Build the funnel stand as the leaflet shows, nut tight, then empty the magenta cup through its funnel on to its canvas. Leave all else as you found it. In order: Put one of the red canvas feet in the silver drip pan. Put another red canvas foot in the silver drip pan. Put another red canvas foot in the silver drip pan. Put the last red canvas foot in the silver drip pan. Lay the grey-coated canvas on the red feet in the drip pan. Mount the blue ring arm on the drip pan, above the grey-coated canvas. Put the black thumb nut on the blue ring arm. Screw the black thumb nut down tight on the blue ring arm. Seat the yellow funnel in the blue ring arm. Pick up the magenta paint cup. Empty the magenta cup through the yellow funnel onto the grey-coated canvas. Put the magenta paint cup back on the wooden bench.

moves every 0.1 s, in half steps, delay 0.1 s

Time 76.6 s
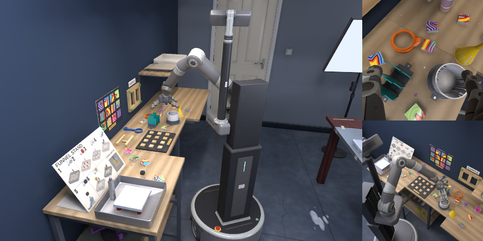C525 R463698738482580557595500531153t500407676i530625657m500590678r470624657e524577643

R475492488498490500500t500510500m500490500
R454490478498482498500t500511500m500488500
R434494470498474496500t500510499m500489499
R417500461496468496500t500508499m500489499
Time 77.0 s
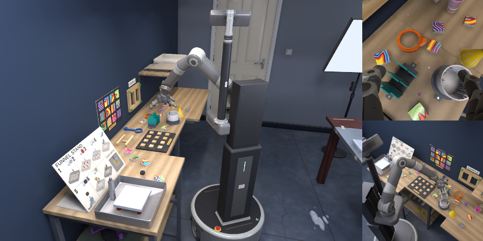C525 R457696736478581555593499538142t500416677i530625657m500581678r470624657e524576645

R403504457494464497500t500507500m500488500
R399510457494462497500t500507500m500487500
R400514455496462496500t500507499m500487500
R400516453496462496500t500507499m500488500
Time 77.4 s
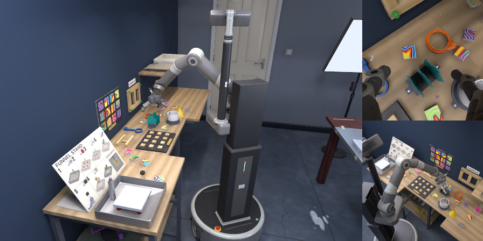C525 R436698726468583545579498561119t500425676i530625657m500566678r470624657e523578653

R398518455494462497500t500508499m500487500
R399522457494462497500t500509500m500487500e480546569
R401526457494462497500t500509500m500488500e476556568
R403534459494462497500t500510500m500488500e471570560
